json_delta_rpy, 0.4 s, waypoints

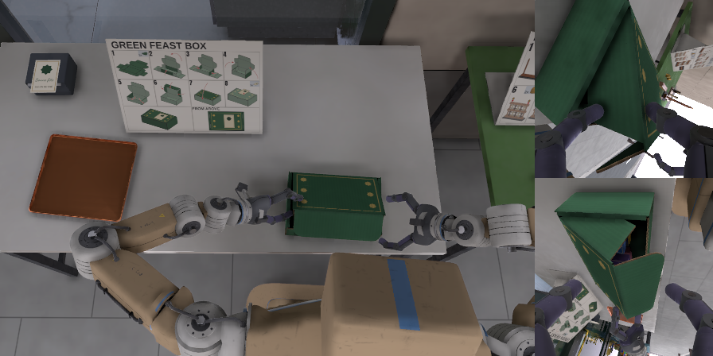R 320 -117 199, 27 54 -80, -96 15 -23, 89, tips 0 -53 146, 0 52 147. L 363 113 134, 29 -80 -53, 48 -36 80, 43, tips 0 31 146, 0 -29 147. Base. Camera 17 169 1297, 34 1 -94, 5 -100 1

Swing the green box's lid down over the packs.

{"right": {"position": {"x": 5.7, "y": 84.3, "z": -9.4}, "rotation": {"roll": -7.1, "pitch": 0.7, "yaw": -0.5}, "thumb": {"thumb_x": 0.0, "thumb_y": -0.5, "thumb_z": 0.2}, "index": {"index_x": 0.0, "index_y": 0.4, "index_z": 0.4}}, "left": {"position": {"x": 0.0, "y": 1.9, "z": -0.4}, "grip": 0.33, "thumb": {"thumb_x": 0.0, "thumb_y": -1.5, "thumb_z": -0.8}, "index": {"index_x": 0.0, "index_y": -0.1, "index_z": -0.9}}}
